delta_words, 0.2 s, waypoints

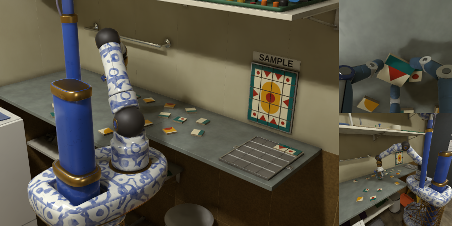R -222 782 1959, 2 100 1, 74 -2 67, 51, tips 0 -30 146, 31 17 146, -30 17 146. Base. Camera 838, 0 39 92, 100 -1 0

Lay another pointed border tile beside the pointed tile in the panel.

R right 61 up 1 near 32 cw 8 tipright 1 close 15t500504499i491495497m511495497 B500500500
